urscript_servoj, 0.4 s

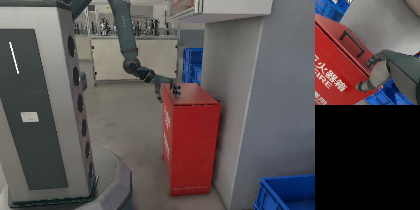R joints 82 33 138 -46 0, 141 -471 546, 4 -30 -95, 13 -94 31, 64, tips 15 7 125, 21 86 125, 4 87 125. Torso joints 307. Camera -716 -330 838, 93 -9 -36, -10 -99 0
servoj([1.4324, 0.5789, 2.4139, -0.8094, -0.0010])
rq_move(85)
set_thumb([0.015, 0.007, 0.125])
set_index([0.021, 0.086, 0.125])
set_middle([0.004, 0.087, 0.125])
set_torso([0.307])

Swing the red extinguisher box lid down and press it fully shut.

servoj([1.4323, 0.5935, 2.4100, -0.8191, -0.0010])
rq_move(84)
set_middle([0.004, 0.086, 0.125])
